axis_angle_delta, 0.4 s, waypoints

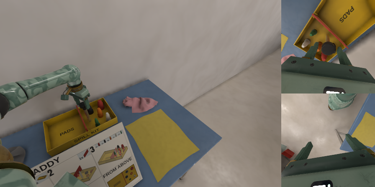R 306 -300 352, 0 0 -100, 0 100 0, 110. L 412 549 157, -1 2 -100, 1 100 2, 61. Base. Head 26 41. Camera 102 37 683, 68 33 -66, 43 -90 0

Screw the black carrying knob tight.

left position: 0.0 0.0 0.0; rotation: -0.11 0.14 0.98 0.1; gripper: 5.4
base: 0.0 0.0 0.0
head: -0.1 0.0
